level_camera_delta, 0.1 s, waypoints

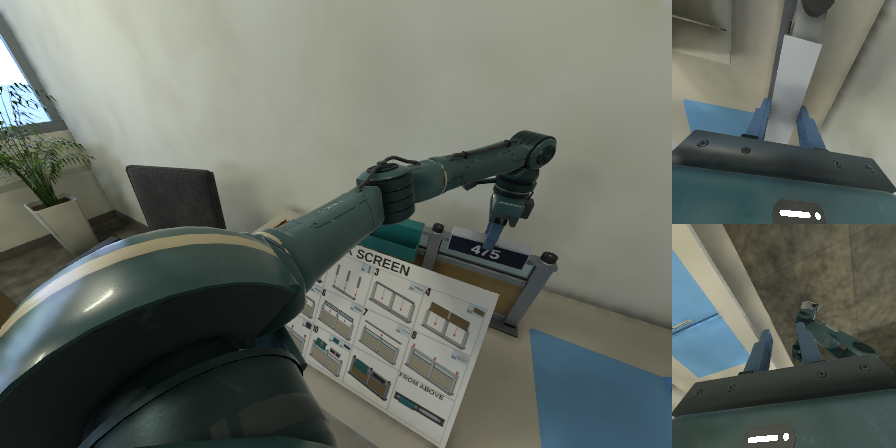R 415 291 -251, 0 100 0, -63 0 -78, 34. L 358 342 453, -1 100 0, 49 1 87, 36. Base. Head 55 33. Camera 581, 0 55 84, 100 0 0

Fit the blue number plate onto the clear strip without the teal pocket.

R500500500500499500500 L502504502501500500494 B500500500 E501500
